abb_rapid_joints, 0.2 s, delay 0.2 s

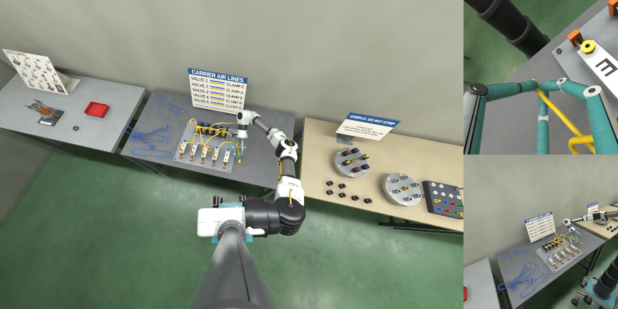R joints 61 21 -80 52 -78 111 -153, 414 -70 83, -75 13 -64, 66 17 -74, 2, tips 0 -11 199, 5 1 199, -1 6 198. Torso joints 499. Base. Head -2 69. Camera 34 -10 1138, 36 -1 -93, -4 -100 0
MoveAbsJ [61.3,20.9,-80.3,51.7,-78.1,110.8,-153.4], vmax, fine, tool0;
g_MoveTo 1.6;
Set_thumb [0.0,-10.9,198.6];
Set_index [4.7,1.2,198.9];
Set_middle [-1.5,5.7,198.3];
Set_torso [498.8];
Set_base [0.0,0.0,0.0];
Set_head [-2.1,68.8];

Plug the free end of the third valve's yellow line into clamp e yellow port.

MoveAbsJ [66.8,14.0,-93.1,44.2,-74.9,113.0,-146.3], vmax, fine, tool0;
g_MoveTo 5.1;
Set_thumb [0.0,1.3,194.5];
Set_index [-11.7,-6.4,191.7];
Set_middle [10.0,-6.2,191.9];
Set_base [0.0,-0.1,0.0];
